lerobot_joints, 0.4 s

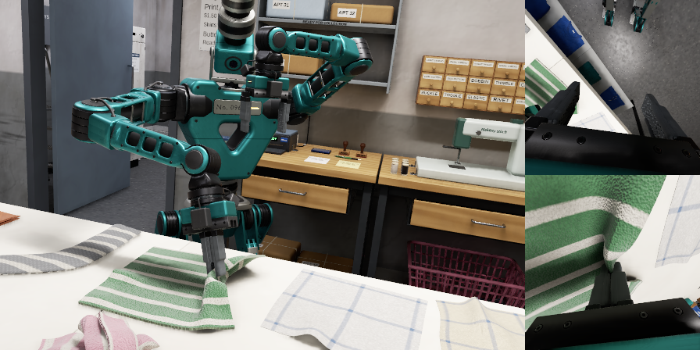R joints 84 47 -92 85 -111 61 -90, 605 -264 40, 45 2 -89, 64 69 34, 5. L joints 125 8 -92 93 -56 91 -95, 344 -44 271, 0 0 -100, 0 100 0, 94. Torso joints 184. Camera 1317 -586 415, -85 48 -23, 47 88 9
{"right_j1.pos": 83.6, "right_j2.pos": 46.8, "right_j3.pos": -92.5, "right_j4.pos": 84.6, "right_j5.pos": -110.9, "right_j6.pos": 61.4, "right_j7.pos": -90.2, "right_grip.pos": 5, "left_j1.pos": 124.6, "left_j2.pos": 7.7, "left_j3.pos": -92.3, "left_j4.pos": 92.9, "left_j5.pos": -55.6, "left_j6.pos": 90.8, "left_j7.pos": -95.3, "left_grip.pos": 100, "t1.pos": 184.2}

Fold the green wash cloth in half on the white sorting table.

{"right_j1.pos": 76.9, "right_j2.pos": 64.3, "right_j3.pos": -89.4, "right_j4.pos": 98.4, "right_j5.pos": -113.0, "right_j6.pos": 42.3, "right_j7.pos": -88.3, "right_grip.pos": 6, "left_j1.pos": 124.6, "left_j2.pos": 7.7, "left_j3.pos": -92.3, "left_j4.pos": 92.9, "left_j5.pos": -55.7, "left_j6.pos": 90.8, "left_j7.pos": -95.2, "left_grip.pos": 100, "t1.pos": 184.2}
